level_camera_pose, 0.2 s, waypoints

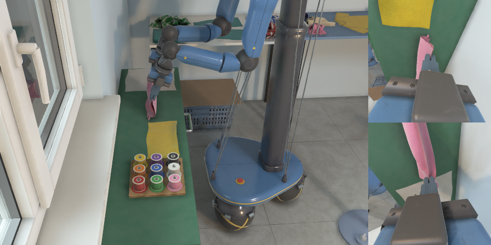R -147 831 1644, -36 93 -2, -93 -36 -6, 2. L -137 832 1460, -36 93 -2, -93 -36 -6, 2. Base. Camera 1682, 0 55 83, 100 0 0
R463708661464593498407464494002 L466708615464593498407464494002 B500500500

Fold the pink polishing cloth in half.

R467711661459591497409459494000 L469711615459591498409458494000
